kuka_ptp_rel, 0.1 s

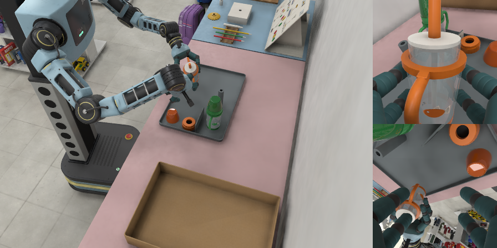R joints 48 31 -23 82 -103 101 -10, 550 -177 187, 4 58 -81, -77 -50 -40, 59, tips 19 -38 131, 19 38 131, -19 38 131, -19 -38 131. L joints 22 24 -35 103 -130 45 -124, 553 0 122, 55 -71 -45, -84 -49 -25, 51, tips 19 33 131, 19 -35 131, -19 -33 131, -19 32 131. Torso joints 718. Base. Camera 707 -1052 1060, -11 63 -77, 99 15 -1

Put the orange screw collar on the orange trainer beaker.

R: PTP_REL {A1 0.66, A2 0.60, A3 -1.95, A4 -0.03, A5 -0.73, A6 0.02, A7 8.03}
R: GRIP(58.7)
L: PTP_REL {A1 -0.03, A2 0.00, A3 -0.01, A4 -0.04, A5 0.02, A6 -0.05, A7 -0.05}
L: GRIP(36.4)
